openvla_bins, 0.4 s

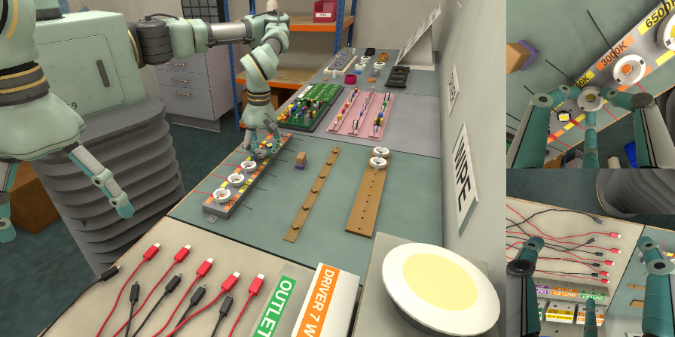R -247 43 403, 6 83 56, 73 -42 54, 142, tips 0 -82 147, 71 41 147, -71 41 147. L 19 -49 834, 2 82 57, -64 45 -62, 34, tips 0 25 146, 22 -12 146, -22 -12 146. Base. Camera 470, -6 -83 -56

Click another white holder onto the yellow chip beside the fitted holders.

128 128 128 128 128 128 255 128 128 128 128 128 128 128 128 128 128 134 131 128 128 128 34 128 123 124 122 132 121 133 132 121 128 128 128
